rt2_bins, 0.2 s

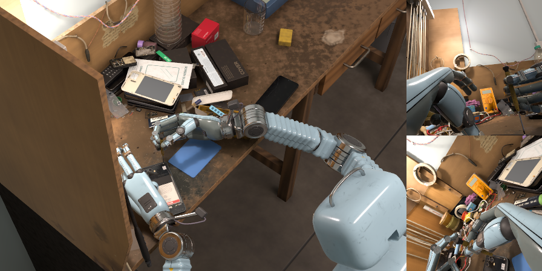R 781 -2 859, -4 100 0, 97 4 -26, 4, tips 18 76 127, 24 94 125, 7 100 128, -11 108 123, -28 111 106. L 790 80 822, 59 -55 -59, -73 -6 -68, 108, tips 15 -30 126, 25 -155 128, 6 -155 127, -9 -63 72, -21 -61 62. Camera 79 683 2145, 39 -47 -79, -77 -64 0

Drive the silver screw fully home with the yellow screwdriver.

0 127 129 129 128 127 99 255 128 128 128 128 128 128 128 128 128 128 128 128 128 128 128 128 128 128 128 128 128 0 128 128 128 128 128 128 128 128 128 128 128 128 128 128 128
